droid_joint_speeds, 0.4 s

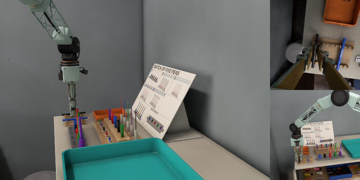R joints 30 64 65 0 52 -121, 895 -499 833, 0 0 -100, -100 -1 0, 19. Torso joints 152. Camera -449 -431 1223, 94 -28 -21, -29 -96 -1

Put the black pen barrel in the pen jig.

[0.00, 0.00, -0.01, 0.00, 0.01, 0.00, 1.00, 0.000]
